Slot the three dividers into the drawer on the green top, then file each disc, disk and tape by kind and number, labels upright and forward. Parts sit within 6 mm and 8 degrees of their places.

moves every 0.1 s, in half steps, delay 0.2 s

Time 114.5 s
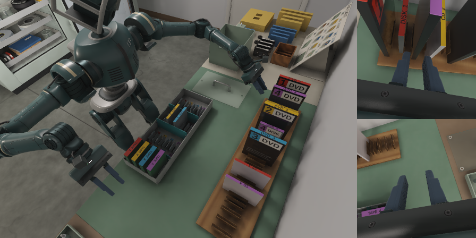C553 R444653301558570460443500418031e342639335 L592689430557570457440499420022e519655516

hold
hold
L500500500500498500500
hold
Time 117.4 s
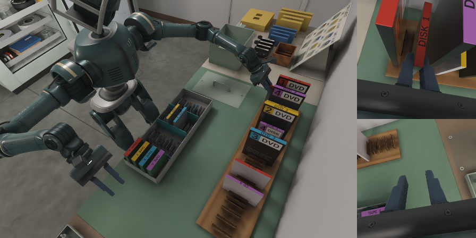C553 R444653300558570460443500418031e342639335 L599691432559570459443500418012e520655511

L411484553500514502500
L406482546502518500500
L404480536502522500500
L402484515504528503500
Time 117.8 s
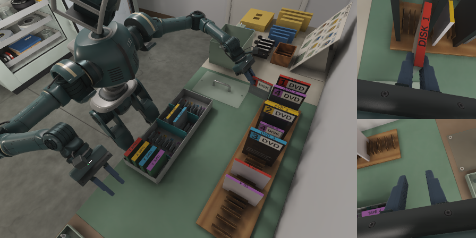C553 R444653301558570460443500418031e342639335 L579687444554570454434501424012e513652532

L404484493504534503500
L406484479504536501500
L409484474502538500500
L412484472502538502500
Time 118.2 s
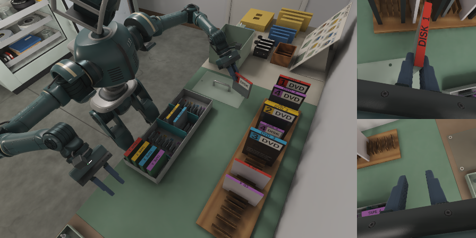C553 R444653300558570460443500418031e342639335 L557683445543572445419502441012e506648544

L413484472502536502500
L412482470504536501500
L412482472504538501500e507494493
L411484474502538500500e508492489
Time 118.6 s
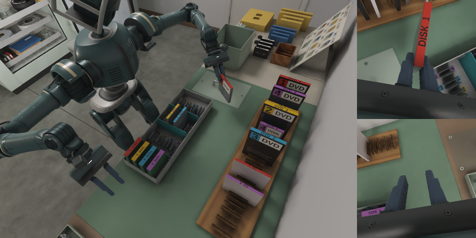C553 R444653301558570460443500418031e342639335 L538679439526573437406503465012e505647546

L411486474502536500500
L411486474504536503500
L413484474504536503500
L411484474502536500500
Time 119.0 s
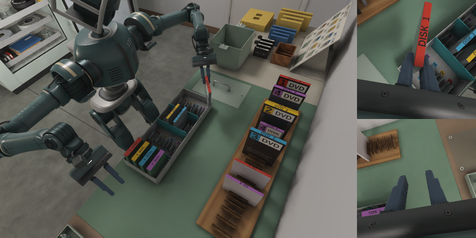C553 R444653301558570460443500418031e342639335 L518676433507575435400503493012e507646543

L413484476502536500500
L415484477504534501500
L413484476504534501500
L413486476502536502500e525498439
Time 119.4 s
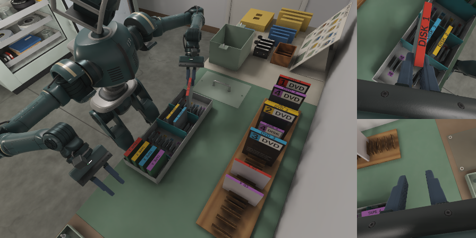C553 R444653301558570459443500418031e342639335 L496672426487577438403502524012e514647532

L414492479502536502500e523498439
L426518483502530500500e517510448
L444546486502524500500e511522463
L469548492500514502500
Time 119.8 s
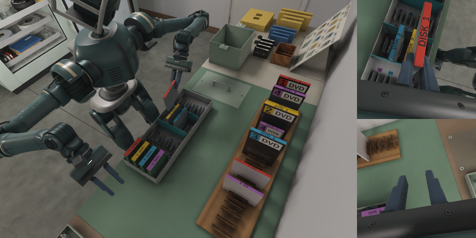C553 R444653300558570460443500418031e342639335 L480671422472578444411501546012e518647522

L488538498
L498522502500500500500
L500506500
L500500500
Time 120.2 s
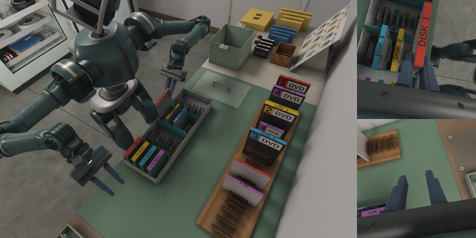C553 R444653301558570460443500418031e342639335 L474680420467578447415501553012e519651517

hold
L500502500
L500510500
L500516500
L500518500
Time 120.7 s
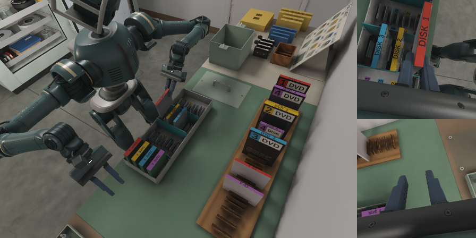C553 R444653301558570460443500418031e342639335 L474681420468578447415501553012e519652517

L500516500
L498512498
L498510498
L500514500495500503500
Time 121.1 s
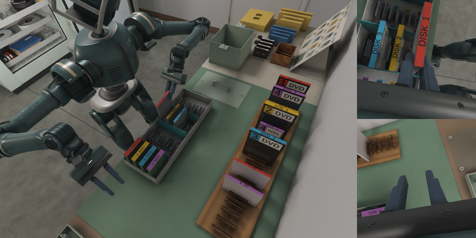C553 R444653301558570460443500418031e342639335 L474685420467578447415501553012e519654518

L503522505491500506500
L506542509486500510500
L506558511484500509500
L505554507491500506500
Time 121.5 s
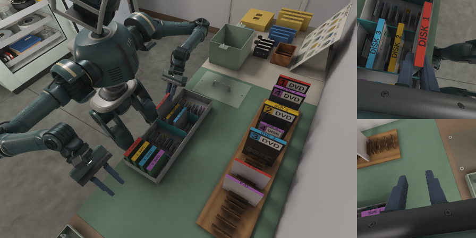C553 R444653300558570460443500418031e342639335 L474688420466576445415500553012e517656520

L502540502
L500534500
L500534500
L500524500
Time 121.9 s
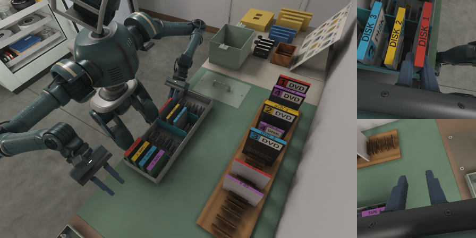C553 R444653301558570460443500418031e342639335 L475699421462570440415500553012e513661527

L500514500
hold
hold
L500504500500500500500
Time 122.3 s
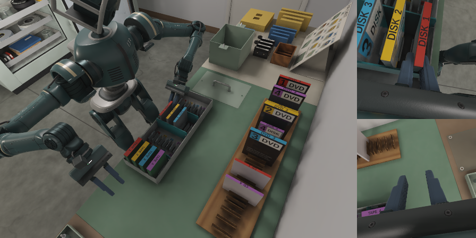C553 R444653301558570460443500418031e342639335 L475704421462570439415500553012e513663527

hold
L500504500500500500510
hold
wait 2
L502496502
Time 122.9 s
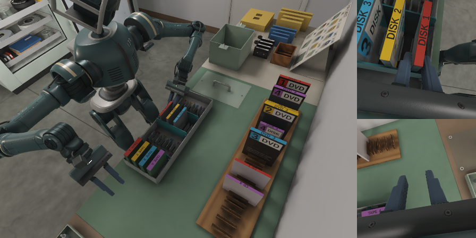C553 R444653301558570460443500418031e342639335 L475705421462570439415501553022e513664527

L508484512
L518468524
L531446530500496500500
L542426526500490500500
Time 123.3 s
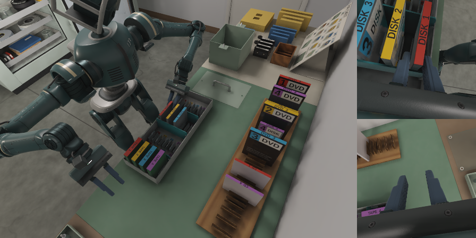C553 R444653300558570460443500418031e342639335 L476703422462570439415501553022e512663529

L552420503500482500500
L558424480502474500500
L564436469502468500500e513476482
L569448466500464500500e513478482
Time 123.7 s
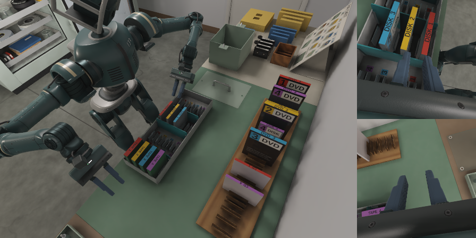C553 R444653301559570460443500418031e342639335 L485689427468570436411501546022e511654536

L571466466498464500500
L571482466498466500500
L573494466500464500500
L573504468500464500500
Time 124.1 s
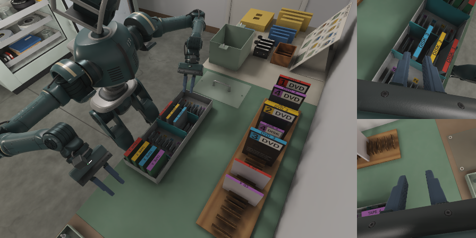C553 R444653301558570460443500418031e342639335 L499677420485570430402500522022e513650532

L571510468500464500500
L571514468500464500500
L572516470500464498500
L572516470500464498500e512504468
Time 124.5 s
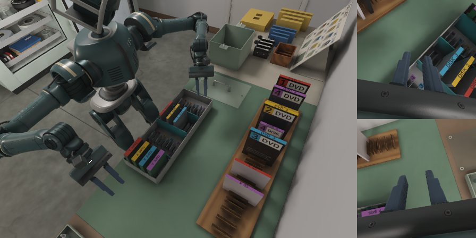C553 R444653301558570460443500418031e342639335 L516677413503570429400500495022e516651526

L570516470498464500500
L570516470498464500500
L570516472500464500500
L572516472500464498500
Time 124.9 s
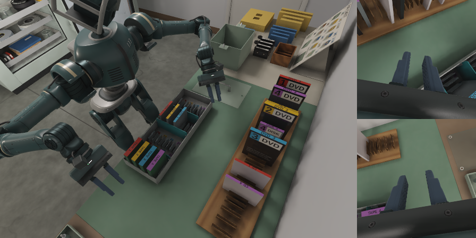C553 R444653301558570460443500418031e342639335 L532681407523570432405499468022e519653518

L570518472500464498500
L570518472500464500500
L570516472500466500500
L570516474500466500500
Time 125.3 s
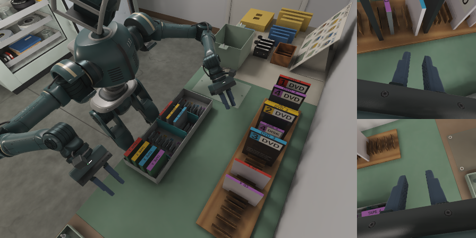C553 R444653301558570459443500418031e342639334 L548684401540570441418499443022e521656507

L565516475500466500500e499498439
L559514478500468498500
L544510483500476498500
L528506489500484500500
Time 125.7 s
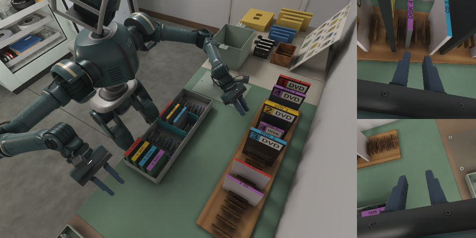C553 R444653301558570460443500418031e342639335 L563688395553570453435498424022e521657494

L513502494
hold
hold
L511512494
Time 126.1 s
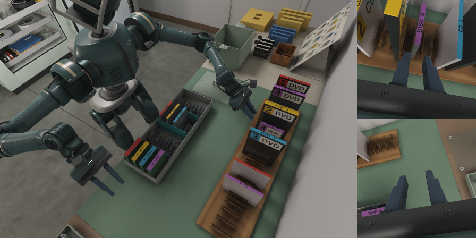C553 R444653300558570460443500418031e342639335 L570690392559570461446499416022e520657487

L523524486
L526534480
L528536481
L528534481
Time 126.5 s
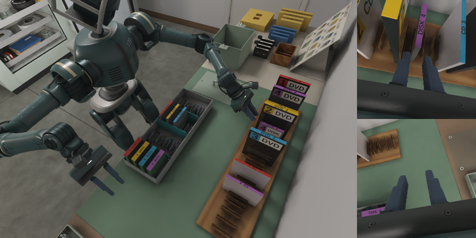C553 R444653301558570460443500418031e342639335 L574693390559570461446499416022e519658483

L525532482
L521528483
L519522487
L509512494
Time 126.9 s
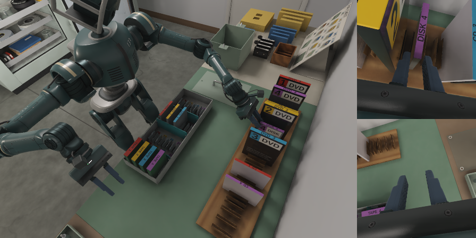C553 R444653301558570460443500418031e342639335 L579700387559571461446499416022e518660477

hold
L500498500
L500498500500500500478
hold
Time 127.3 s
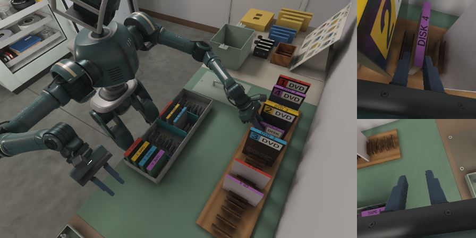C553 R444653301558570460443500418031e342639335 L582703385559570461446499416022e517661474

L500500500
hold
hold
hold
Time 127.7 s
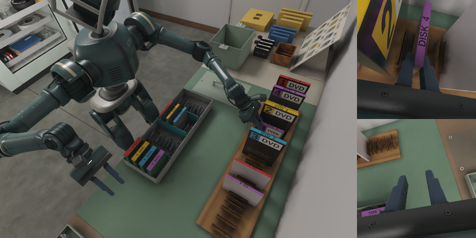C553 R444653301558570460443500418031e342639335 L582703385559570461446499416012e517661474

L495478503
L484456509500502500500
L459448525500510500500
L434452539502520500500
L426468542502530500500
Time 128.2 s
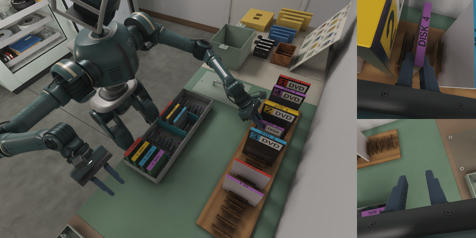C553 R445653300558570460443500418031e342639335 L580699386559570461445499416012e518659477

L420484537504536501500
L426494526504538501500
L432492516504538503500
L437490509504538503500
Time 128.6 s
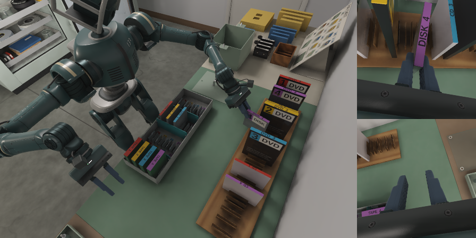C553 R444653301559570460443500418031e342639335 L564691394550571450429501429012e521658494

L440490508504538501500e502484533
L440490506504536501500
L440490506504536501500
L440490508502538500500
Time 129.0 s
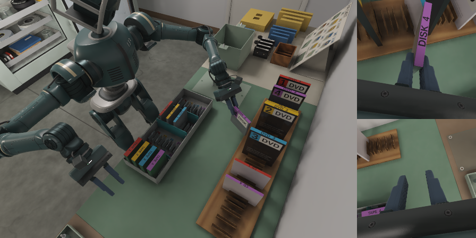C553 R444653301558570460443500418031e342639335 L548688397532573439411502455012e521655504

L440490508502538502500
L440490508504538503500
L440488508504538501500
L441488510504536501500
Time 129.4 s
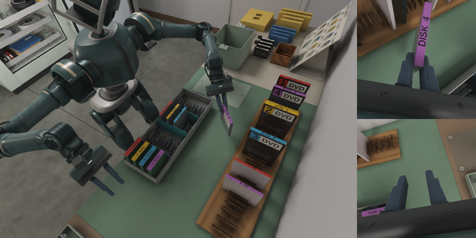C553 R444653301558570460443500418031e342639335 L536686398516574435402502479012e521654508

L439490512504536501500
L441490510502536500500
L439490510502536500500
L439490512504538503500
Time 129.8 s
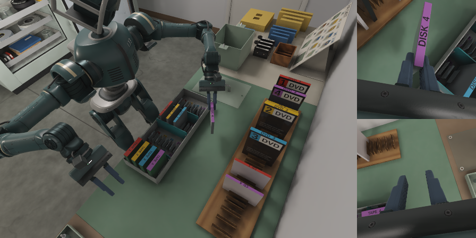C553 R444653301558570460443500418031e342639335 L521684400495576436401502511012e521653509

L439490512504538503500
L443490510504536501500
L450490509502532500500
L462492508502524500500
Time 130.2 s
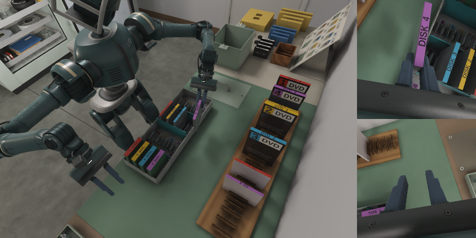C553 R444653301558570460443500418031e342639335 L509682402478577441407501536012e521653508

L475496506502516500500
L487498504
L496500501
hold
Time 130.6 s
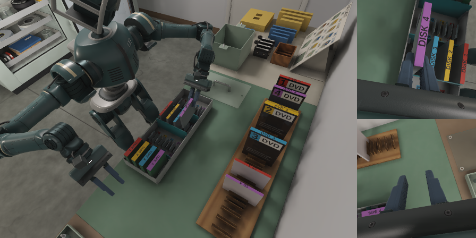C553 R444653301558570460443500418031e342639335 L500680403468578447415500553012e521653505

hold
L500510500
L500518500
L502520500
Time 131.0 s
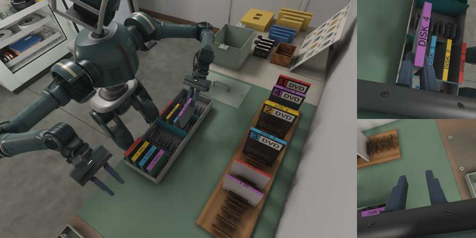C553 R444653300558570460443500418031e342639335 L500680403467578447415500553012e521653505

L500516500
L498512498
L498510498500500502500
L502514500495500503500
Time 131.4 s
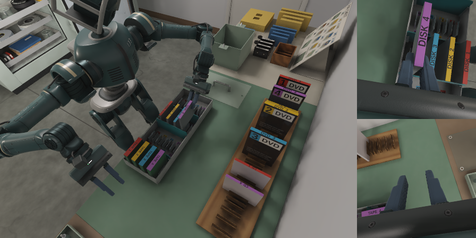C553 R444653301558570460443500418031e342639335 L500684403467579447415500553012e521655506

L503520505491500506500
L506540509486500510500
L506558511486500510500
L505554507491500506500
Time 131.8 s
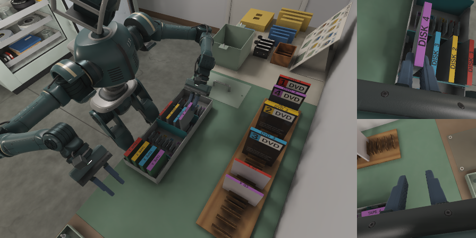C553 R444653300558570460443500418031e342639335 L500689404465575444415500553012e520658508

L502540502e494512509
L500536500
L500534500
L500526500
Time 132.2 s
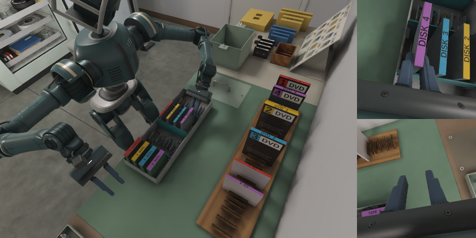C553 R444653300558570460443500418031e342639335 L501700405462570440415500553012e518664513

L500512500
L500504500
hold
hold
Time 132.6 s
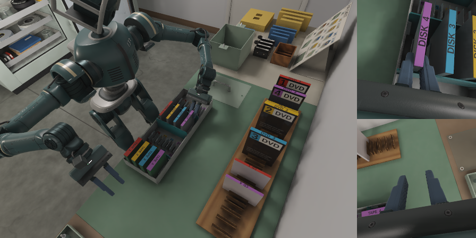C553 R444653301558570460443500418031e342639335 L501704405462570440415500553012e517666513

L500504500500500500510
hold
L500500500
hold
L503492507
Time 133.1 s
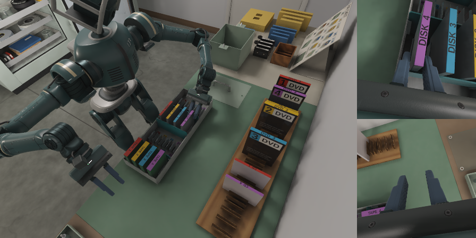C553 R444653301558570460443500418031e342639335 L501705405462570440415500553022e517666513

L511478518
L525458529500498500500
L538440535500492500500
L550434529500484500500
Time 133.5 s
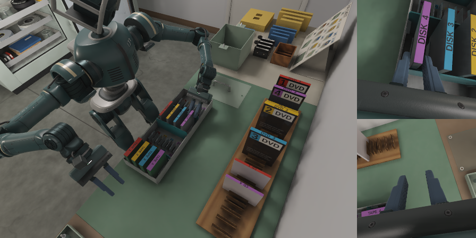C553 R444653300558570460443500418031e342639335 L502702407462570440415500553022e517665515

L556440514500474500500
L561452501500468500500
L561464499500464500500
L561474499500464500500
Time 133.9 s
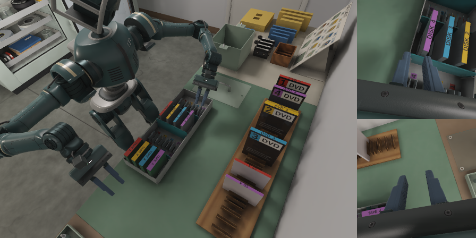C553 R444653301558570460443500418031e342639335 L512689413470570435409500542022e517658522

L561482499500466500500
L563490501500464500500
L563496501500464500500
L563498501500466500500
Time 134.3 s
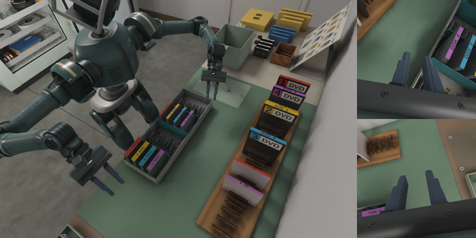C553 R444653301558570460443500418031e342639335 L526682413488570430401500517022e517655524

L561502501500466498500
L560504503500466498500
L562504503500464500500e503494494
L562504503500464500500e503494492
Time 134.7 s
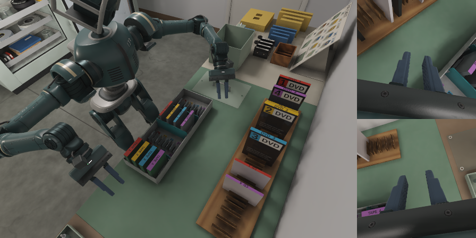C553 R444653301558570460443500418031e342639335 L540682414507570429401500490022e517654524

L560502503500466500500e504498491
L562504505500466500500e504500487
L560504505500464498500e505502485
L560502505500464498500e505502481
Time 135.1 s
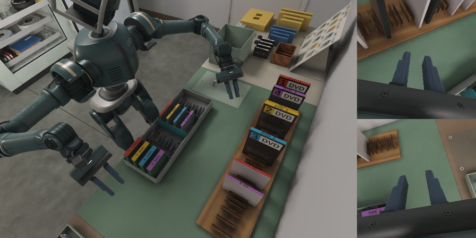C553 R444653301558570460443500418031e342639335 L554683415525570433407499464022e517653522

L562502505500464500500e506502477
L560502505500466500500e507500473
L560504507500466500500e507500471
L558504506500466498500
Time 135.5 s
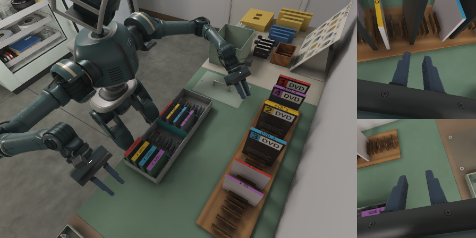C553 R444653301558570460443500418031e342639335 L567684416542570443420499440022e519653517

L554504505500468498500
L544502504500472500500
L532500504500480500500
L518500503500490500500
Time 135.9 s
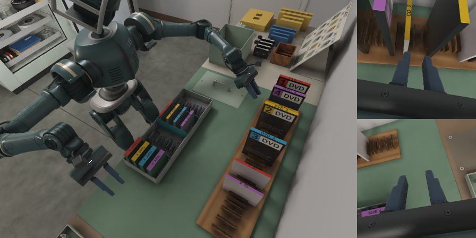C553 R444653300558570460443500418031e342639335 L580685418555570455438499422022e520654511

hold
hold
hold
L510512492
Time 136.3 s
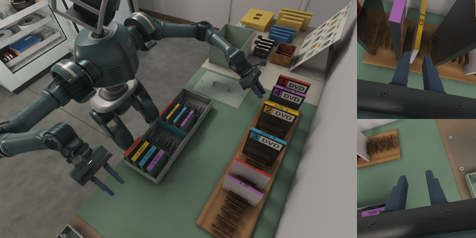C553 R444653301558570460443500418031e342639335 L585685418559570461446499416022e521654507

L521526485
L527534483
L530534481
L528534481
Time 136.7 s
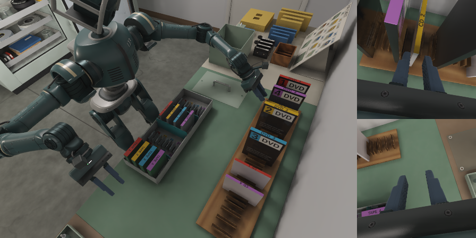C553 R444653300558570460443500418031e342639335 L588688416559570461445499416022e521655505

L525532482
L523528484500500498500
L519522487
L509512494
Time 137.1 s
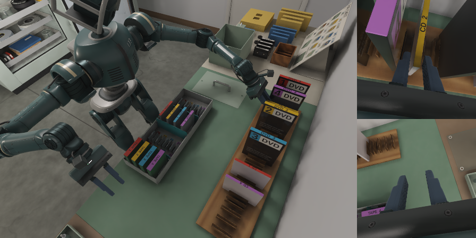C553 R444653300558570460443500418031e342639335 L594696412559570461446499416022e521657498

hold
hold
L500500500500498500478
hold
L500500500500500500500
